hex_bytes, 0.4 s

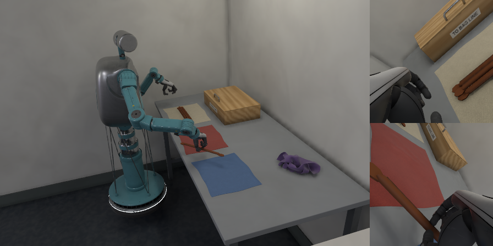R 22 909 1473, 10 99 -8, 61 0 80, 4, tips 18 33 107, 18 59 108, 6 45 64. L -188 850 2238, 0 100 0, -95 0 -33, 17, tips 17 -24 106, 17 -69 107, 7 -43 74. Base. Camera 963, -4 44 90, 100 8 0

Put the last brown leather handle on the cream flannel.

8868B87EA807801838FFF800800800800800800800800800800800800800800800D3F800800800800800800800800800800800800
